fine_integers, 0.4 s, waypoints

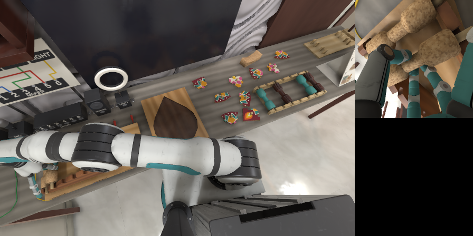R 203 718 110, 0 -1 -100, 20 -98 1, 19, tips 0 -19 145, 117 -38 125, 10 14 152, -10 14 153, -112 -37 129. Base. Camera 1 182 843, 43 -7 -90, -16 -99 0
20284,71823,10957,31168,3216,22,1938,0,-1855,14536,11715,-3772,12477,959,1429,15213,-979,1427,15272,-11174,-3652,12908,0,0,0

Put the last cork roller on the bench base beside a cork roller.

20295,71625,10671,31234,3363,-553,446,0,-475,13775,11741,-3762,12458,704,332,14739,-748,346,14862,-11208,-3653,12877,-10,27,1
